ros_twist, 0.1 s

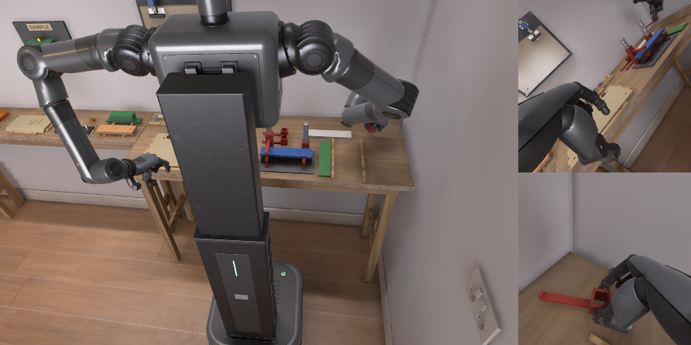R 499 -488 880, 38 6 -92, 3 -100 -5, 13, tips 16 24 123, 25 64 125, 6 44 64, -13 42 57. L 102 303 943, 30 -7 -95, -86 41 -30, 32, tips 17 -13 123, 26 -79 125, 6 -44 75, -13 -40 67. Base. Camera -735 -212 1772, 72 13 -68, 11 -99 -7

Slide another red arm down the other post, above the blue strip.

right_twist: {linear: {x: -0.109, y: 0.083, z: 0.043}, angular: {x: 0.01, y: 0.02, z: 1.11}}
right_gripper: {position: 0.001}
right_thumb: {thumb_x: 0.000, thumb_y: 0.000, thumb_z: 0.000}
right_index: {index_x: 0.000, index_y: 0.000, index_z: 0.000}
right_middle: {middle_x: 0.000, middle_y: 0.000, middle_z: 0.000}
right_ring: {ring_x: 0.000, ring_y: 0.000, ring_z: 0.000}
left_twist: {linear: {x: 0.000, y: 0.000, z: 0.000}, angular: {x: 0.00, y: 0.00, z: 0.00}}
left_gripper: {position: 0.032}
left_thumb: {thumb_x: 0.000, thumb_y: 0.000, thumb_z: 0.000}
left_index: {index_x: 0.000, index_y: 0.000, index_z: 0.000}
left_middle: {middle_x: 0.000, middle_y: 0.000, middle_z: 0.000}
left_ring: {ring_x: 0.000, ring_y: 0.000, ring_z: 0.000}
cmd_vel: {linear: {x: 0.000, y: 0.000}, angular: {z: 0.00}}
